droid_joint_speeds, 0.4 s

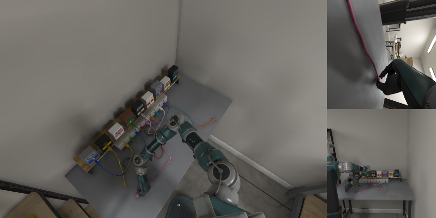R joints 63 42 -111 86 -37 48 8, 397 -31 15, 25 66 -70, -93 36 1, 0, tips 15 37 124, 16 59 126, 6 44 68, -9 40 60, -21 39 54. Torso joints 814. Base. Camera 218 24 1119, 21 -51 -83, -92 -39 0

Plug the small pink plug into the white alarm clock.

[0.19, 0.30, 0.02, 0.31, 0.02, -0.15, 0.26, 1.00, -0.001, -0.021, 0.009, -0.004, 0.021, 0.011, 0.000, 0.000, -0.007, -0.002, 0.001, -0.007, -0.001, 0.003, -0.006, 0.000, 0.000, 0.000, 0.000]
